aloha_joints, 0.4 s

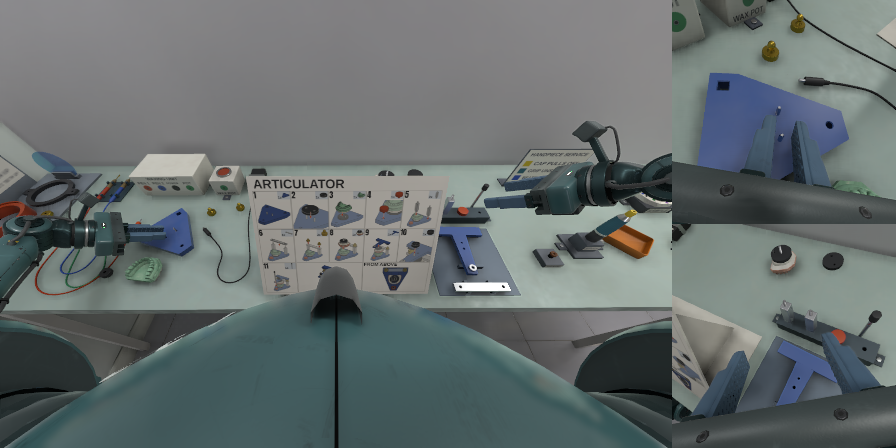R joints -15 72 19 117 -90 58 -20, 444 -349 210, 56 44 -70, 61 -79 -1, 72. L joints 11 59 -9 60 -65 72 -90, 463 485 45, 47 -64 -62, -81 -59 0, 17. Torso joints 462. Base. Head 0 52. Camera 104 0 543, 62 0 -79, 0 -100 0
[0.193, 1.031, -0.152, 1.047, -1.135, 1.248, -1.574, 0.16, -0.270, 1.254, 0.340, 2.050, -1.565, 1.007, -0.343, 0.65, 0.462, 0.000, 0.000, 0.000, 0.001, 0.908]

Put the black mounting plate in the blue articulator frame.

[-0.206, 1.196, 0.140, 1.406, -1.081, 1.061, -1.289, 0.16, 0.096, 1.323, -0.083, 1.976, -1.660, 0.905, -0.173, 0.65, 0.463, 0.000, 0.000, 0.000, 0.001, 0.908]
